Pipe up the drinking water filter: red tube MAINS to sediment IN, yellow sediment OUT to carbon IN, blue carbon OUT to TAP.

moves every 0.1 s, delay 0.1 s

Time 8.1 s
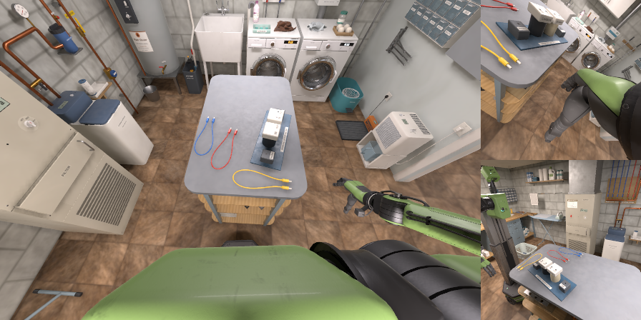C558 R609669306500600500498500600096t515488623i521606624m504606625r487607622e629565237 E498558

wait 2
Ri501500500r500489501
Ri502500500m501500500r500458494
Rm502500500r502437467
Rm502500500r503451448
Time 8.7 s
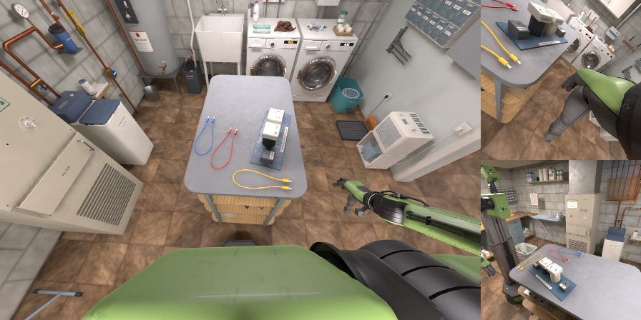C558 R609669306500600500498500600096t515488623i523605624m505606625r487575619e629565237 E498558

Ri501500500r502480459
Rr501497481
Rr500499493
Rt500501500i500499500m500499500r500500495
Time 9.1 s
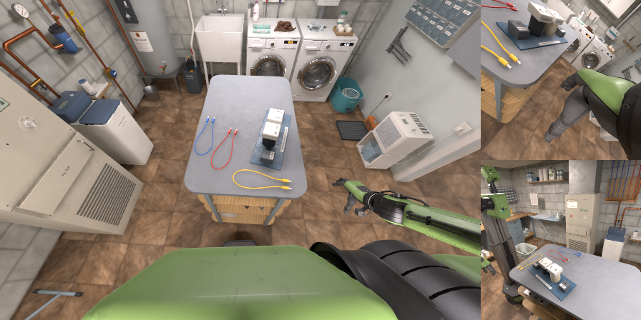C558 R609669306500600500498500600096t515488623i524605624m506606625r490540572e629565237 E498558

R500499501500501499500t500509501i500488501m500491500r500501496
R501499501501503497500t500511501i500485501m500488500
R503497502502506494500t500514501i500487500m500488500
R504496502502508491500t500512500i500489500m500488500
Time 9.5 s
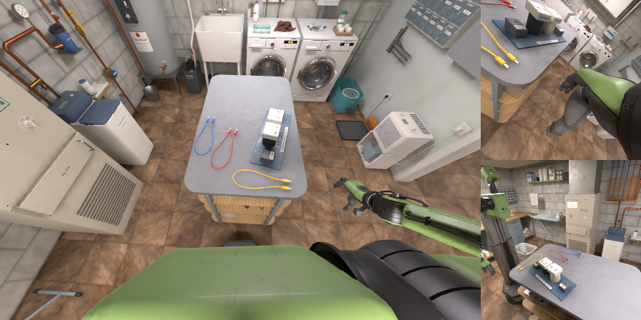C558 R610668306503600501501499600081t515498624i524592625m506596625r490540566e629566236 E498558

R505493500502510488500t500512500i500488500m500488500
R505491499502512487500t500513500i500488500m500488500
R505489496501513487500t500512500i500488500m500488500
R504488493499514488500t500510500i500488500m500488500
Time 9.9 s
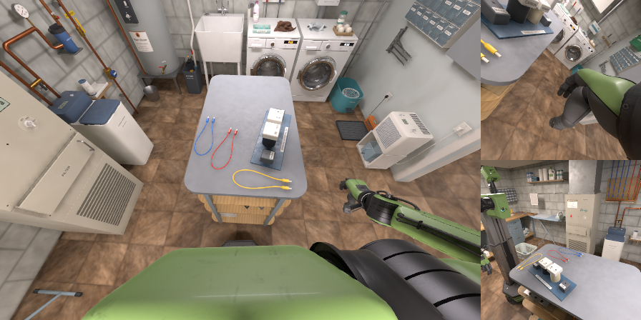C558 R613665306520598501517495598050t515513624i524577625m506581625r490540566e627572231 E498558

R502486489498515488500t500509500i500495500m500488500
R500484486497515488500t500508500i500496500m500495500
R497482482495516489500t500503500m500496500
R495480477493517490500t500499500i500499500m500499500
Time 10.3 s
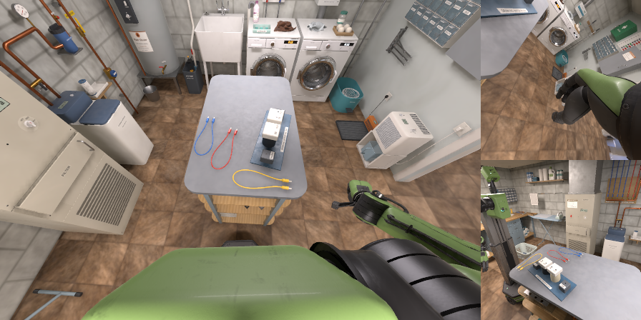C558 R614659301536593492537494593029t515524625i524568625m506569625r490540566e624581225 E498558

R493479474492516491500t501507498i500495499m500495498r500500499
R491479472491515493500t500501500i500499500m500499500r500499500
R491482474491513495500t500507499i500497499m500497499r500500499
R492487480493510497500t499498501i500502501m500502501r500500501
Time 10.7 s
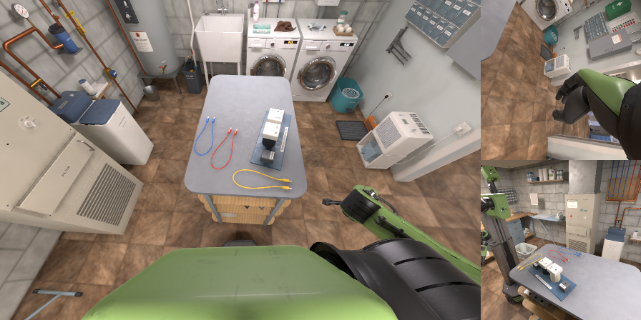C558 R611651291542587475555498584022t516528624i524565625m506566624r490540566e618592221 E498558

R495492488495506498500i500502500
R499496495
Rt500499500i500501500
hold
